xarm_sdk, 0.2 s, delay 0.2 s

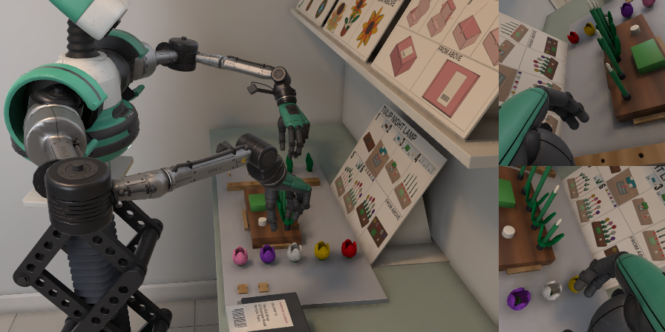R 472 -188 155, 0 0 -100, 61 79 0, 47, tips 15 16 125, 24 77 125, 6 78 126, -10 40 66, -21 39 59. L 492 270 128, -6 -7 -100, -43 90 -3, 54, tips 15 -12 124, 24 -81 125, 6 -81 125, -10 -40 66, -21 -39 60. Base. Camera 456 -1187 723, -5 91 -40, 100 4 -2
right.set_servo_cartesian([472.0, -187.7, 155.1, -179.8, -0.1, 142.0])
right.set_gripper_position(417)
right.move_thumb(15.3, 15.7, 124.6)
right.move_index(24.2, 77.4, 125.5)
right.move_middle(6.1, 78.2, 125.6)
right.move_ring(-9.7, 40.2, 66.2)
right.move_little(-21.1, 38.9, 59.3)
left.set_servo_cartesian([492.0, 269.8, 128.1, -178.2, -5.0, -154.8])
left.set_gripper_position(482)
left.move_thumb(14.6, -11.7, 124.2)
left.move_index(24.2, -81.4, 125.4)
left.move_middle(6.2, -81.0, 125.4)
left.move_ring(-9.6, -40.0, 66.1)
left.move_little(-21.1, -39.0, 59.7)
base.move(0.0, 0.0, 0.0)

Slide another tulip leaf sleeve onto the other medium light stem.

right.set_servo_cartesian([472.0, -187.8, 155.1, -179.8, -0.1, 142.0])
right.set_gripper_position(418)
right.move_thumb(16.0, 15.3, 124.5)
right.move_index(24.4, 77.0, 125.4)
right.move_middle(6.0, 78.8, 125.5)
right.move_ring(-9.7, 40.3, 66.0)
right.move_little(-21.0, 39.6, 58.5)
left.set_servo_cartesian([499.8, 350.6, 95.3, -179.7, -0.6, -170.3])
left.set_gripper_position(481)
left.move_thumb(14.7, -11.8, 124.3)
left.move_index(24.1, -80.7, 125.4)
left.move_ring(-9.7, -39.9, 66.1)
left.move_little(-20.9, -39.4, 59.4)
